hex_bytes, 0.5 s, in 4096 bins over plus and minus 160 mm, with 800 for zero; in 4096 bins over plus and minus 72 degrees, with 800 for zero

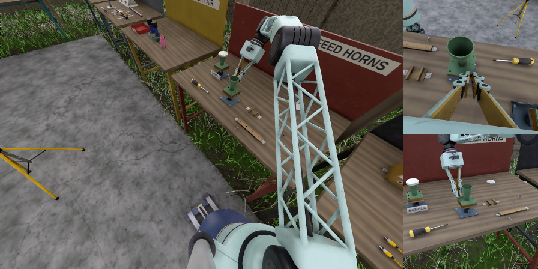R 235 600 844, -43 83 -34, -61 0 79, 8. Camera 710, 0 84 55, 100 0 0

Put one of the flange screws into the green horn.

7FD8108098367A779BFFF
